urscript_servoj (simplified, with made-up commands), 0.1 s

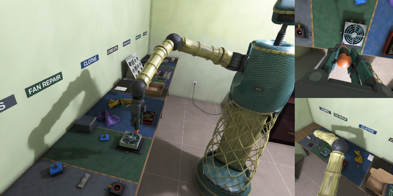R joints 114 45 39 71 -61 -66 -93, 873 -515 238, 0 0 -100, -96 -27 0, 31. Torso joints 820. Base. Camera 1503 0 858, -71 -51 -48, -61 79 6
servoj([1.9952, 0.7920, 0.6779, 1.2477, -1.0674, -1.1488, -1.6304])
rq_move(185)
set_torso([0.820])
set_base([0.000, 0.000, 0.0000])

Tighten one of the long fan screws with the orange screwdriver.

servoj([1.9685, 0.8123, 0.7364, 1.2414, -1.1061, -1.1784, -2.0775])
rq_move(255)
set_base([0.000, 0.000, 0.0001])
